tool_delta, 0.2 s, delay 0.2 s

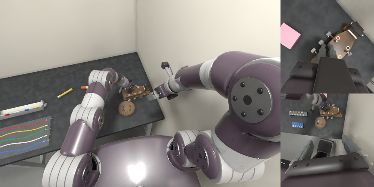R 86 525 338, -29 90 32, 84 8 54, 94. L -72 831 594, 30 88 36, 77 -1 -63, 14. Camera 897, 0 84 54, 100 0 0

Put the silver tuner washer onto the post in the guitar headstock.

R500500500500500500500 L500501500500500500508
